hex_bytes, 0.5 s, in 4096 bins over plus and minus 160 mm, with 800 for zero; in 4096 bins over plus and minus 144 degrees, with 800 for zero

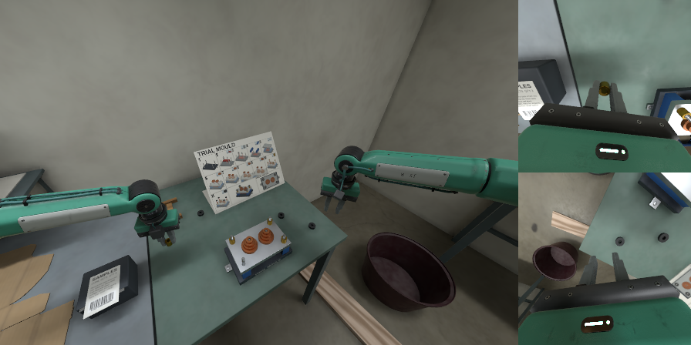R 267 481 432, 0 100 0, -95 0 33, 29. L -308 533 337, -1 100 1, 96 0 29, 20. Base. Camera 639, 0 59 81, 100 0 0

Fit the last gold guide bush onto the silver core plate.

7C2763812800800800BCC45FDB06C27FE80492EFFF800800800
